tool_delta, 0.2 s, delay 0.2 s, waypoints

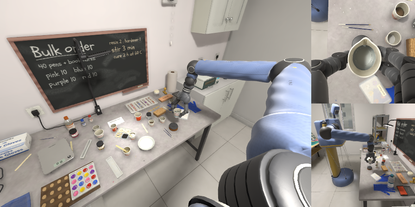R 166 628 744, -27 95 -18, -56 0 83, 41, tips 0 -32 176, 15 32 178, -15 31 178. Base. Head -34 36. Camera 773, 0 59 81, 100 0 0

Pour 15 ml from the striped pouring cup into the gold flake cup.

R592518532508501477497t500502501i500499500m500499500 B500500500 E500500
